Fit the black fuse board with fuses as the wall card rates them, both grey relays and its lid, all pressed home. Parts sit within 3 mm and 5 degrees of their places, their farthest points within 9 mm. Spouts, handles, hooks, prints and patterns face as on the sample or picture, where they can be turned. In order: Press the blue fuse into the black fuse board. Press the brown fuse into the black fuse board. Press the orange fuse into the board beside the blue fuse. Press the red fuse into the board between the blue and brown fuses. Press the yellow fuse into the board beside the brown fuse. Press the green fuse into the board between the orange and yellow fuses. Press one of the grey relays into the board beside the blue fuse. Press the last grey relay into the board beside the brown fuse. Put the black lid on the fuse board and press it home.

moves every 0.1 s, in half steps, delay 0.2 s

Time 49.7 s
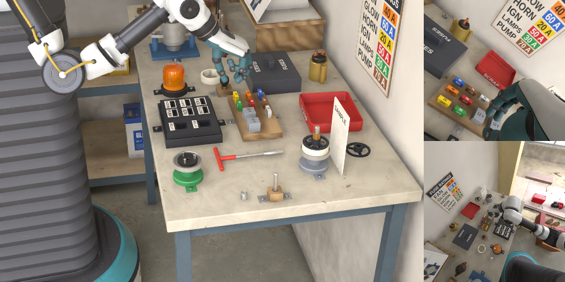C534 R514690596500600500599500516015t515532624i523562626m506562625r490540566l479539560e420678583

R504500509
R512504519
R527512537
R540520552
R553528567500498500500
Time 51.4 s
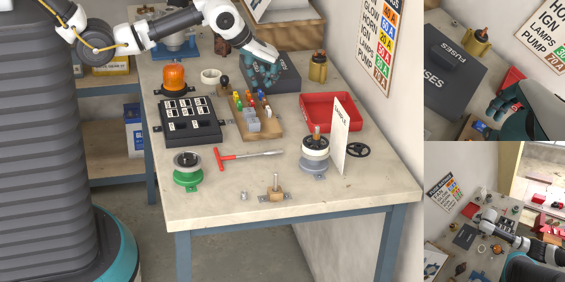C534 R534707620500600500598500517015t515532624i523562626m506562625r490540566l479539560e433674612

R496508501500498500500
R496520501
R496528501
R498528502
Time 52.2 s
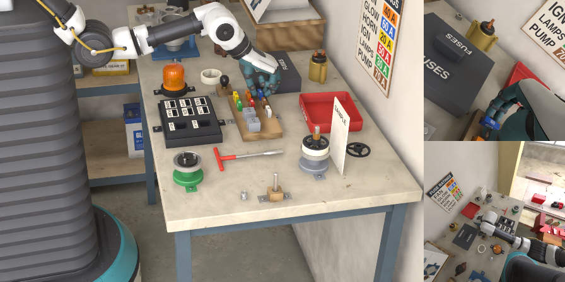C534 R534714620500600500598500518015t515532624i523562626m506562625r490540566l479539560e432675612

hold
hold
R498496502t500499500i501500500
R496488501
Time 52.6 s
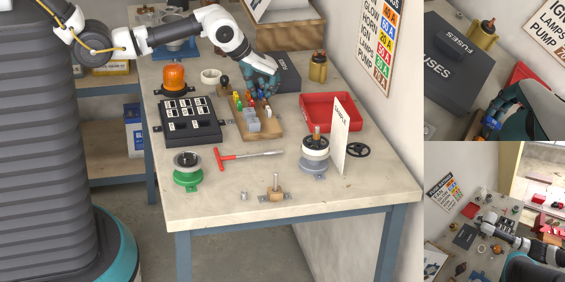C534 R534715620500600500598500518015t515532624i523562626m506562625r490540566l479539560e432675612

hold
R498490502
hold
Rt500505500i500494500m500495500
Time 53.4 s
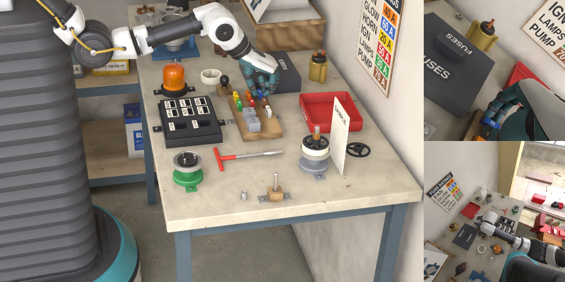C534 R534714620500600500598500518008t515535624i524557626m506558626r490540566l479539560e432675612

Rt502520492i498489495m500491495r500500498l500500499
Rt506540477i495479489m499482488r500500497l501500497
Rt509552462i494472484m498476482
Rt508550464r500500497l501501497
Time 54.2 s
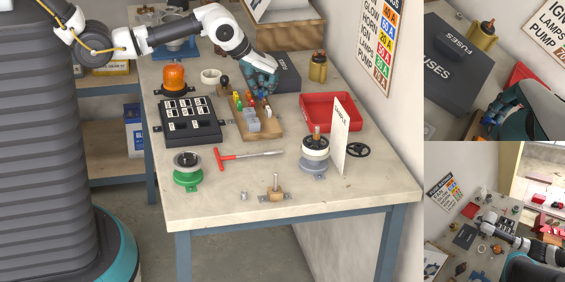C534 R534714620500600500598500518002t515539623i524555626m506555625r490540562l479539555e432675612

R498484502r500501497l500501498
R498470502
R496448501
R492430498r500501499l500501499
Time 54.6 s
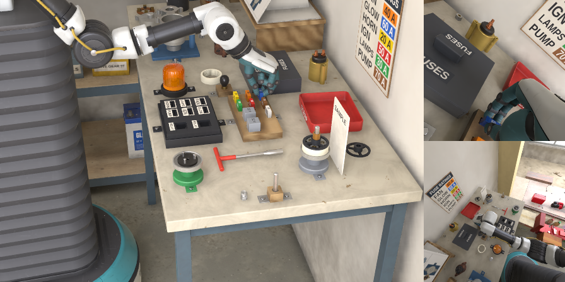C534 R534713620500600500598500518002t515538623i524555626m506555625r490540558l479540553e432675612

R480432489
R460448479500500498500
R433470462503500497500r499501499l500501499
R410486451503500495500
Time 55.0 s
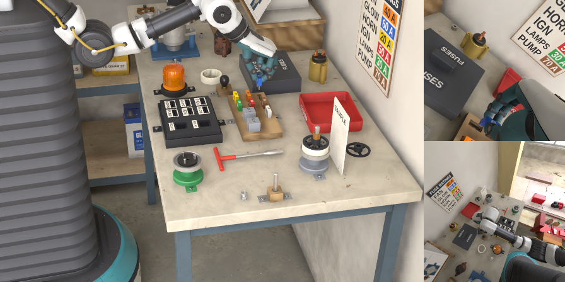C534 R532702619500600500598500518002t515538623i524555626m506555625r490541557l478541552e432675611

R398496442503500495500
R396498442503500495500r500501499
R403498446503500495500
R416502455
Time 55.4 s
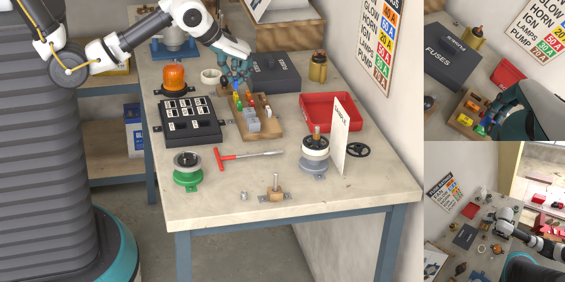C534 R515699609504600502598495518002t515538623i524555626m506555625r490542556l478542551e419682600

R439514470
R461528483500498500500
R481530492
R494522499
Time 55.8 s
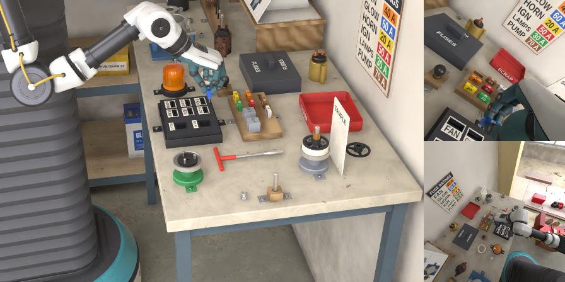C534 R500701600507600503598493518002t515538623i524555626m506555625r490543556l478542551e402684581

R500512502
hold
hold
hold
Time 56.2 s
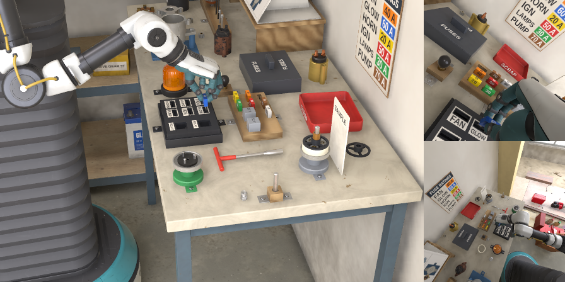C534 R499705600507600503598493518002t515538623i524555626m506555625r490543556l478542551e397684579

R500500502502504502500
R499502504501506504500
R499508504
R501510504
R503510503
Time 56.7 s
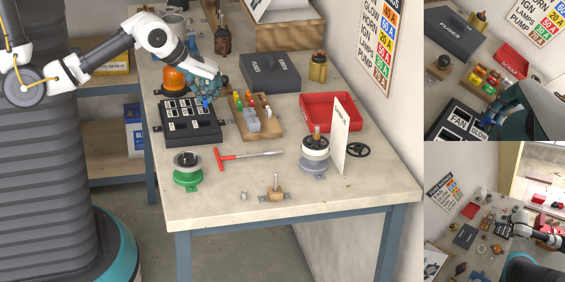C534 R498706600505600504598494516002t515538623i524555626m506555625r490543556l478542551e398684580

R506508501
R502508500
R498508502
R498508502t508548466i492470483
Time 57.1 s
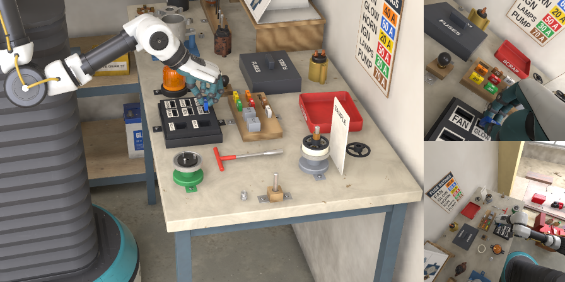C534 R499708600505600504599495516002t515538623i524555626m506555625r490543556l478542551e398685581

hold
hold
hold
hold
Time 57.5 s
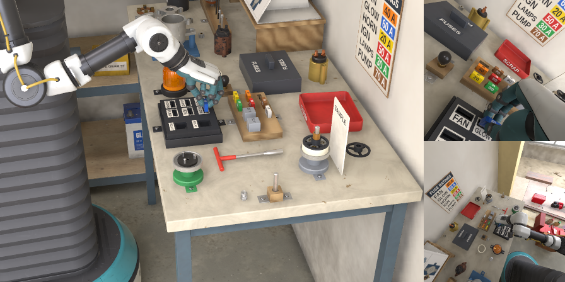C534 R499709600505600504599495516002t515539623i524555626m506556625r490543556l478542551e397685581

R498508502
R498518502
R498532502
R498542502
R498540502t509549464i493472483
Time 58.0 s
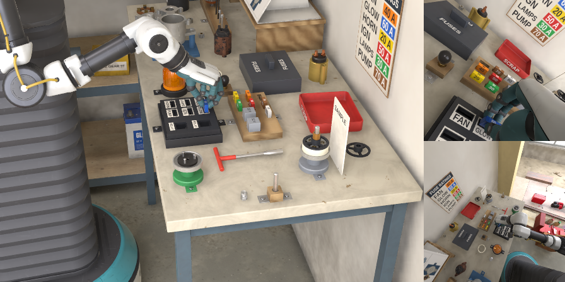C534 R499710600505600504599494516002t515539623i524555626m506555625r490543556l478542551e397685581

R498532502
R500520500
R498504500
R498496502
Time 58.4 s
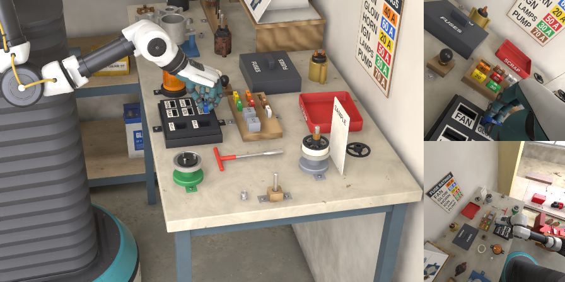C534 R499711600507600504598493516002t515539623i524555625m506555625r490543556l478542551e397685582

R498490502
R498490502
R500490502
hold
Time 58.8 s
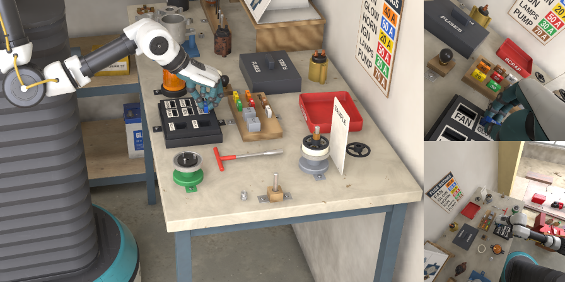C534 R499711600505600504599495516002t515539623i524555625m506556625r490543556l478542551e397685581

hold
R500492502t504528486i497484493m499486492
R498496502t500499500i500499500m500499500
R498496502t500498500i499502500m501502500
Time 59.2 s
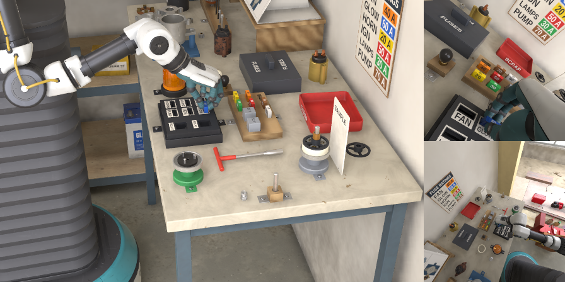C534 R499711600504600504599495516002t515539623i524555625m506556625r490543556l478542551e397685582

R498494502t500497500i499504500m501504500
R498486502t500495500i500506500m500506500r500499502l500499501
R500476502t500495500i500506499m500506499r500497503l501498505
R507462504t500497501i500503500m501502500r500498506l500499503
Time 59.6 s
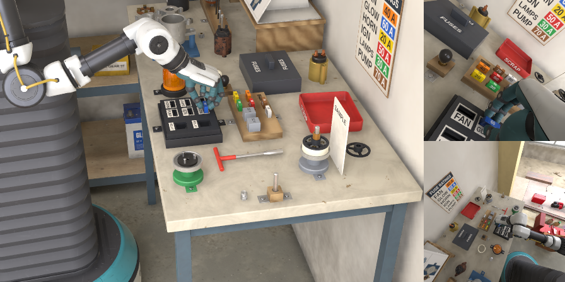C534 R499710600505600504599495516009t515535624i524559626m506559625r490543556l478542551e397685582

R521456509500500502500r500499504l501499506
R548466515497500503500i500499500l500499504
R575484523r500500502
R600494530497498503500r500500502l500500502
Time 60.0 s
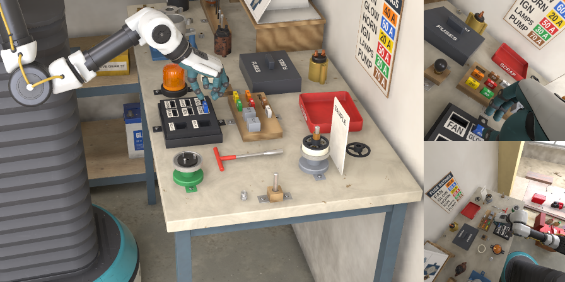C534 R501703600504600503599495516017t515531624i524563626m506562625r490540561l478540556e401684582

R610498533497498503500r500500502l501500501
R606496532495498503500r500500502l501500501
R594498527495498503500r500500502
R575504523r500500502
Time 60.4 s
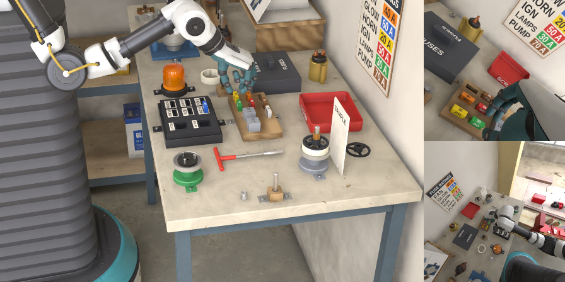C534 R521703606501600502599499517016t515531625i524562625m507562625r490540564l479540559e419681594

R554514516
R531518509
R511516505
R502508502
